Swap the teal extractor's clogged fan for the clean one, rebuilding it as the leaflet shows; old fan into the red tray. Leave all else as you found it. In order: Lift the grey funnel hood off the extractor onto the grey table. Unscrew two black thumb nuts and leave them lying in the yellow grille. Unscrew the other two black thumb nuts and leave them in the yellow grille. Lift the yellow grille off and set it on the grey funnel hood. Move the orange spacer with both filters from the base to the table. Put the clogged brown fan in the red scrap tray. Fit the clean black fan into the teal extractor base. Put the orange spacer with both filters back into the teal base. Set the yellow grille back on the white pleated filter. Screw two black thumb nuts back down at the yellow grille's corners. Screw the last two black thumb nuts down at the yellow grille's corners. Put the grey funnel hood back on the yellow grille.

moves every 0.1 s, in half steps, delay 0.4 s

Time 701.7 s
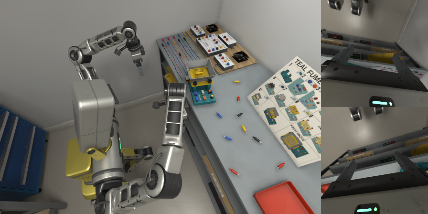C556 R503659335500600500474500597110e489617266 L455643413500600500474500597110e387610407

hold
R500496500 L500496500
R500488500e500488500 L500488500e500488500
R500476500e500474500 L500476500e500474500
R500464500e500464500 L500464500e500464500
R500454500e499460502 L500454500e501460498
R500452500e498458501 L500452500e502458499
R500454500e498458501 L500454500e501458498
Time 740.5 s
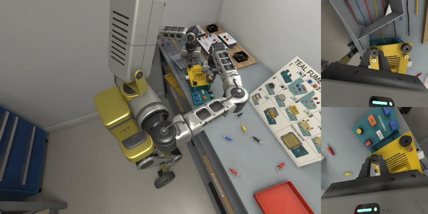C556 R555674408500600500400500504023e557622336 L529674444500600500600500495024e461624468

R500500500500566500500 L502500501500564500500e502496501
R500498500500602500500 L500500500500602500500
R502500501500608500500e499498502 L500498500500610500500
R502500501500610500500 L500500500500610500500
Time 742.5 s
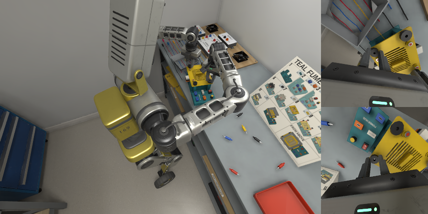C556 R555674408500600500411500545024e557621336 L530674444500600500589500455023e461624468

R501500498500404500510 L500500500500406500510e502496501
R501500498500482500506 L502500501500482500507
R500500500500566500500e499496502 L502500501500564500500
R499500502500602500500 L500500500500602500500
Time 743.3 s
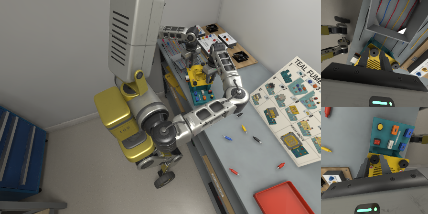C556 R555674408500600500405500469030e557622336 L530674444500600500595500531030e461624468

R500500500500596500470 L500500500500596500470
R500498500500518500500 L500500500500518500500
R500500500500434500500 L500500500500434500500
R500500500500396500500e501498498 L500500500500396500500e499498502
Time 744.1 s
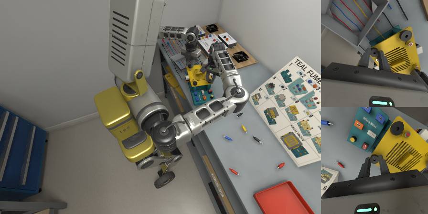C556 R555674408500600500410500544025e557621336 L530674444500600500589500455024e461624468

R500500500500406500510e500496500 L500500500500406500510
R500500500500484500506 L500500500500482500506
R500500500500566500500 L500500500500564500500
R501500498500602500500 L500500500500604500500e502498501
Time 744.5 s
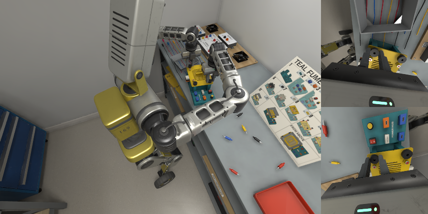C556 R555674408500600500407500463025e557622336 L529674444500600500593500536024e461624468

R500500500500608500500e499498502 L500502500500610500500
R500500500500610500500 L500500500500610500500
R500500500500610500500e499496502 L500500500500610500500
R500502500500610500500 L500500500500610500500
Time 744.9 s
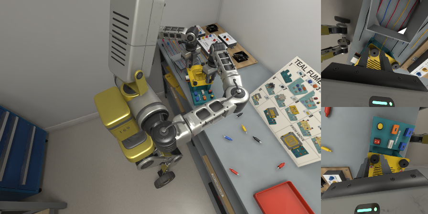C556 R555674408500600500405500469031e557622335 L529674444500600500595500531030e461624468

R500500500500594500470 L500500500500594500470
R500500500500518500500e499498502 L500500500500518500500
R500500500500436500500 L502500501500436500500
R500500500500396500500 L500500500500396500500e499496502
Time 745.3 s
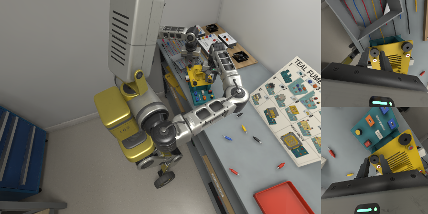C556 R556674408500600500413500549031e557621336 L529674444500600500587500450030e461624468

R500500500500390500500e501498498 L500500500500390500500
R500500500499390502500 L500500500500390500500
R500500500499390502500 L500500500500390500500
R500500500500390500500 L500500500500390500500
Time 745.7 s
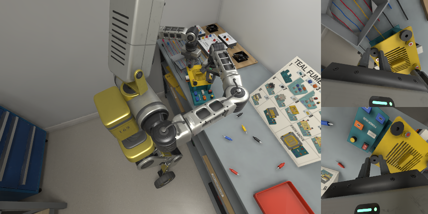C556 R555674408500600500411500545025e557622336 L529674444500600500589500455025e461624468

R500500500500406500510e500496500 L500500500500404500510e502494501
R500500500500482500505 L500500500500482500505
R500500500500564500500 L500500500500566500500
R500500500499602502500 L500502500500604500500
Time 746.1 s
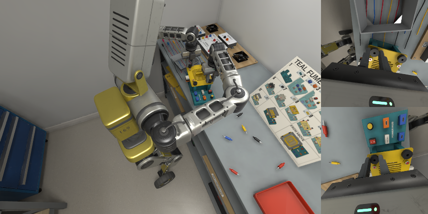C556 R555674408500600500407500464025e557622336 L529674444500600500593500536025e461625468

R500500500500610500500e499498502 L502500501500610500500
R500500500500610500500 L500500500500610500500
R500500500500610500500 L500500500500610500500
R502500501500610500500e499496502 L500500500500610500500e501496502
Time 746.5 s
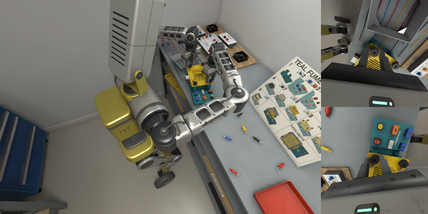C556 R555674408500600500405500469030e557622336 L529674444500600500595500531030e461624468

R500500500500596500470 L500500500500594500470
R500500500500518500500 L500500500500516500500
R500500500500434500500 L500500500500434500500
R500500500500396500500e500500500 L500500500500398500500
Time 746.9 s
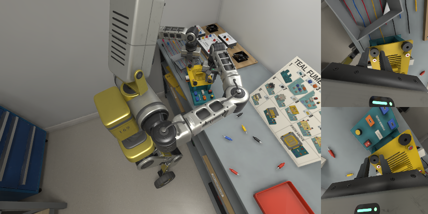C556 R555674408500600500413500549030e557621336 L530674444500600500587500450030e462624468

R500500500500390500500 L500500500500390500500e499496502
R501500498500390500500 L500500500500390500500
R501500498500390500500 L500500500500390500500
R501500498500390500500e501496498 L500500500502390501500
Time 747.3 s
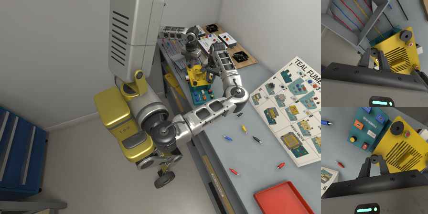C556 R555674408500600500410500544024e557622336 L530674444500600500589500455024e462625468

R501500498500398500500 L500500500502398501500e502496501
R501500498498438499500 L500500500500436500500
R501500498498478499500
hold
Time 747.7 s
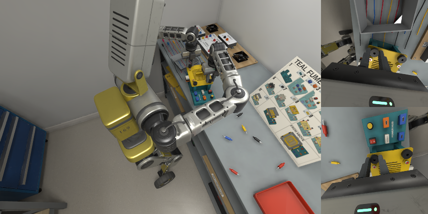C556 R555674408500600501407500463024e557622335 L529674444500600500593500536024e461625468

L502500501500500500500
hold
R501500498500508500510 L502500501500508500510
R501500498500548500507 L502500501500546500506
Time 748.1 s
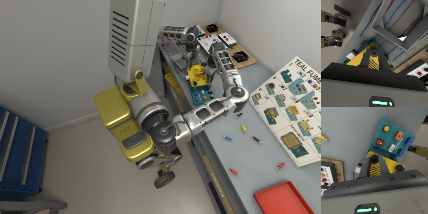C556 R555674408500600500428500431024e557621336 L529674444500600500573500569024e461624468

R500500500500588500500 L500500500500588500500
R499500502500606500500 L500500500500606500500e499498502
R500500500500610500500 L500500500500608500500
R500500500500610500500 L500500500500610500500
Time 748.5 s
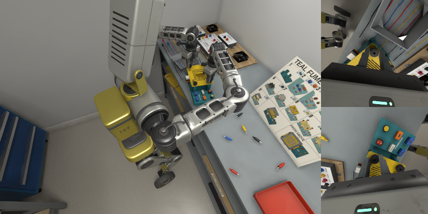C556 R556674408500600500418500442031e557621335 L530674444500600500582500557030e462624468

R500500500500610500500e499498502 L500500500500610500500
R500500500500610500500 L500500500500610500500
R500500500500594500469 L500500500500594500470
R500502500500518500500e499496502 L500502500500518500500e499498502
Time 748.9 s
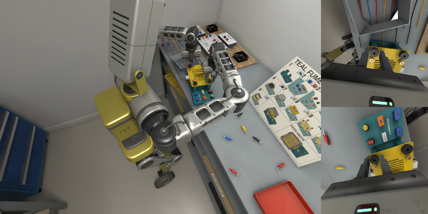C556 R555674408500600500402500520031e557622336 L530674444500600500598500479030e461624468

R500500500500436500500 L500500500500436500500
R500500500500396500500 L500500500500396500500
R500500500500390500500 L500500500500390500500e499498502
R500500500500390500500 L500502500500390500500
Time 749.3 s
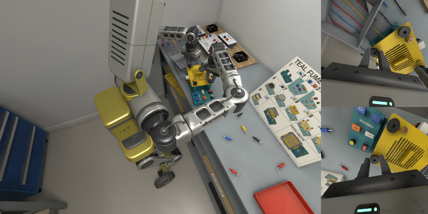C556 R555674408500600500427500568023e557621336 L530674444500600500573500432023e461624468

R500500500500390500500e500496500 L500502500500390500500
R500500500500390500500 L500502500500390500500
R500500500500404500510 L500502500500406500510e502496501
R500500500500482500507 L500502500500482500507
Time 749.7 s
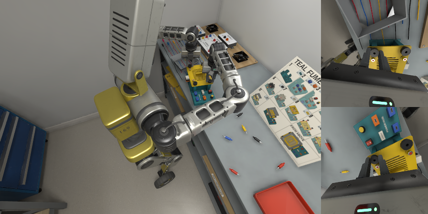C556 R555674408500600500400500494023e557622336 L529674444500600500600500506023e461624468

R500500500500566500500 L502500501500564500500
R500500500500604500500e499500502 L500500500500604500500
R500500500500610500500 L500500500500610500500
R500500500500610500500e499496502 L500500500500610500500
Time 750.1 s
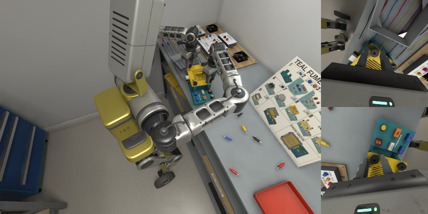C556 R555674408500600500417500444033e557622336 L529674444500600500583500556030e461624468

R500500500500610500500 L500500500500610500500
R502500501500610500500 L500500500500610500500e502496501
R500500500500594500470 L500500500500594500470
R500500500500516500500e499496502 L500500500500518500500
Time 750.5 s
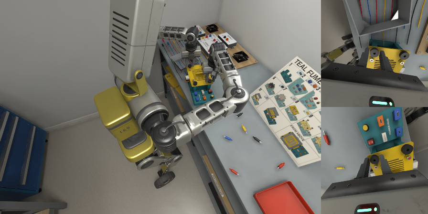C556 R555674408500600500402500521030e557622336 L530674444500600500598500479030e461624468

R500500500500434500500 L500500500500434500500
R500500500500398500500 L500500500500396500500
R500500500500390500500e501498498 L500500500500390500500e499496502
R500500500500390500500 L500500500500390500500
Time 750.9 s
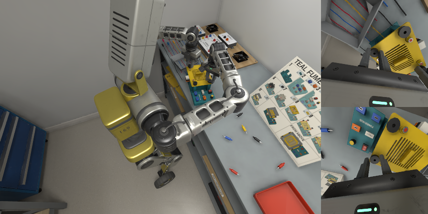C556 R555674408500600500426500568024e557621336 L530674444500600500573500432024e461624468

R500500500500390500500 L500500500500390500500
R500500500500390500500 L500500500500390500500
R500500500500406500510e500498500 L502500501500406500510e502496501
R500500500500482500506 L502500501500484500506
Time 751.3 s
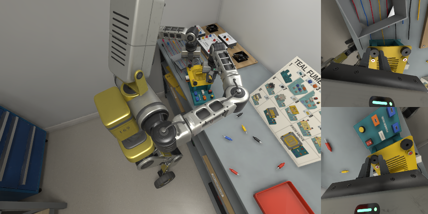C556 R555674408500600500400500494024e557621336 L529674444500600500600500506024e461624468

R500500500500564500500 L502500501500564500500
R500502500500602500500 L502500501500602500500
R500502500500610500500e499496502 L502500501500610500500e499498502
R500500500500610500500 L500500500500612500500
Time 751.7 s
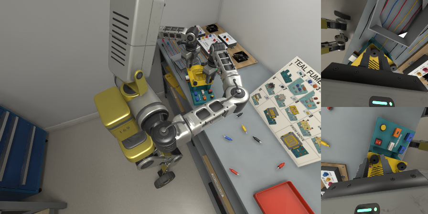C556 R555674408500600500420500440034e557622336 L529674444500600500580500560024e461624468

R502498501500610500500 L500500500500610500500
R500500500500610500500e499500502 L500500500500610500500
R500500500500596500470 L500500500500596500470
R500500500500518500500 L500500500500518500500
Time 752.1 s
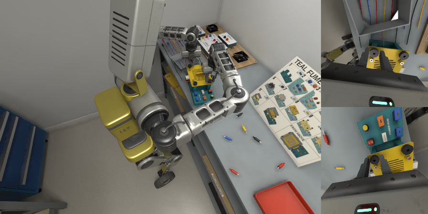C556 R555674408500600500402500520030e557621336 L530674444500600500598500479030e461624468

R500500500500434500500e501498498 L498500499500434500500e499498502
R500500500500396500500 L498500499500396500500
R500500500500390500500 L500500500500390500500
R500500500500390500500e501500498 L501500498500390500500e499496502
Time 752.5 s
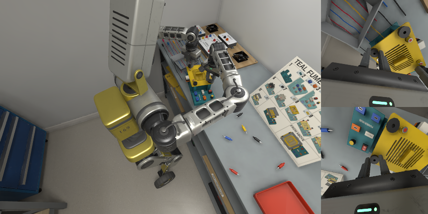C556 R555674408500600500427500568025e557622336 L530674444500600500573500432023e462624468

R500500500499390502500 L501500498500390500500
R500500500499390502500 L501500498500390500500
R500500500500406500510 L501500498500406500510
R500500500500484500505e499494502 L502500499500484500507
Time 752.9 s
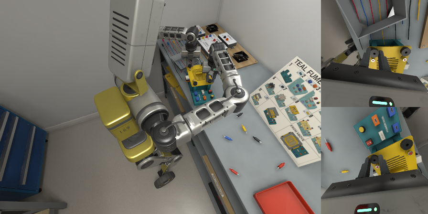C556 R555674408500600500400500494025e557622336 L529674444500600500600500506023e461624468

R500500500499566502500 L502500501500566500500e502496501
R500500500500602500500 L500500500500602500500
R500502500500608500500 L500500500500608500500
R500500500500610500500 L500500500500610500500
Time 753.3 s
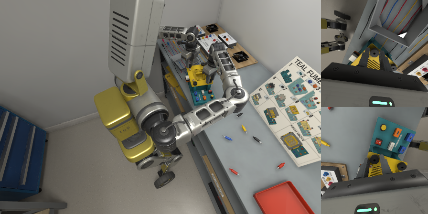C556 R555674408500600500417500444035e557622336 L530674444500600500583500556033e462624468

R500500500500610500500e499498502 L500500500500610500500e499498502
R500500500500610500500 L500502500500610500500
R500500500500602500500 L500500500500602500500
R500500500500564500500e500498500 L500500500500564500500
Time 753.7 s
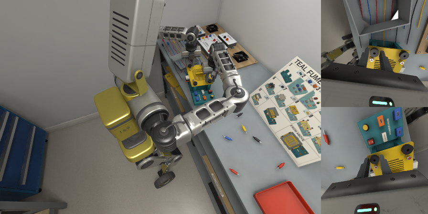C556 R556674408500600500402500520030e557622336 L530674444500600500598500479030e462625468

hold
hold
R500502500500500500500 L500500500500500500500
hold
